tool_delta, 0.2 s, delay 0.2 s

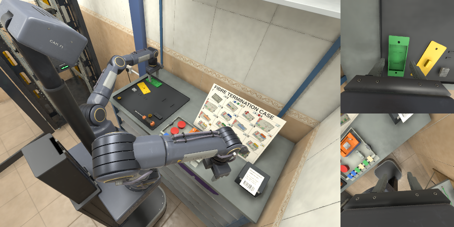R 176 649 263, 0 100 1, 27 0 -96, 56. L -115 852 1110, 0 100 -1, -68 -1 -74, 70. Base. Camera 902, 2 76 65, 100 -2 0

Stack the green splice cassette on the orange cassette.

R500500500 L500500530500499499483 B500500500
